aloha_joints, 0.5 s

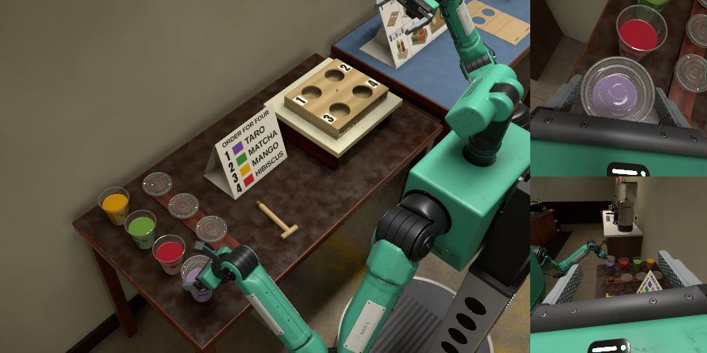R joints 64 49 -13 115 -54 65 -25, 464 -188 571, 12 99 -7, 98 -11 18, 110. L joints -10 40 36 122 -137 85 9, 474 578 128, 65 15 -75, 23 -97 0, 100. Torso joints 610. Base. Camera -230 1053 1526, 44 -46 -77, -72 -69 0
[-0.181, 0.703, 0.630, 2.136, -2.386, 1.486, 0.150, 0.91, 1.121, 0.856, -0.230, 2.005, -0.947, 1.134, -0.428, 1.00, 0.610, 0.000, 0.000, 0.000]

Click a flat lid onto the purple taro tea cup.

[-0.212, 0.665, 0.611, 2.114, -2.418, 1.423, 0.125, 0.80, 1.121, 0.856, -0.231, 2.004, -0.948, 1.134, -0.428, 1.00, 0.610, 0.000, 0.000, 0.000]
